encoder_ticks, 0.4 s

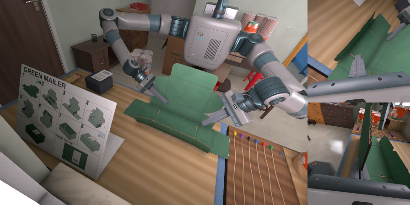R joints 96 54 -121 116 -26 24 -86, 518 -94 74, 1 87 -50, 100 -1 1, 3. L joints 72 38 -58 98 -86 90 15, 627 127 134, -1 -46 -89, -66 -66 35, 0. Torso joints 607. Base. Camera 1110 28 585, -71 -22 -67, -40 91 13
3136,2667,672,3365,1752,2323,1067,3,2864,2479,1390,3161,1070,3068,2220,0,607,0,0,2048

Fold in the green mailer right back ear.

3134,2666,671,3362,1754,2326,1068,1,2786,2556,1453,3199,1144,3046,1775,0,606,0,0,2048
